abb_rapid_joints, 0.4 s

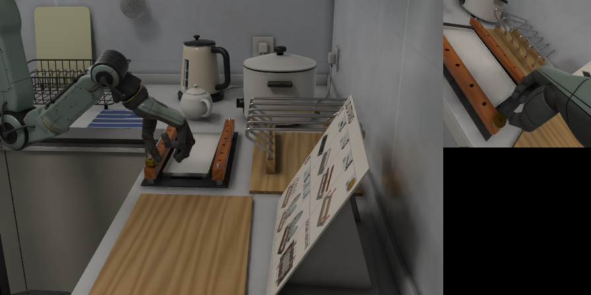R joints 20 1 127 25 -98 -33, 501 -45 81, 0 1 -100, 92 40 0, 31, tips 19 34 148, 30 84 150, 8 84 150, -13 48 80. Torso joints 625. Base. Camera 793 -1322 583, -11 93 -35, 99 12 -1
MoveAbsJ [19.7,0.5,127.0,25.0,-98.1,-33.1], vmax, fine, tool0;
g_MoveTo 30.6;
Set_thumb [18.8,34.1,147.8];
Set_index [30.4,83.6,150.1];
Set_middle [8.1,84.0,149.7];
Set_ring [-13.3,48.2,79.9];
Set_torso [624.9];
Set_base [0.0,0.0,0.0];

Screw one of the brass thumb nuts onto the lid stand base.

MoveAbsJ [22.7,-3.6,132.3,26.6,-100.2,-34.9], vmax, fine, tool0;
g_MoveTo 35.3;
Set_thumb [19.1,29.2,148.9];
Set_index [30.9,83.2,150.1];
Set_middle [8.1,83.6,150.4];
Set_ring [-13.3,48.2,80.2];
Set_base [-0.2,0.0,0.0];
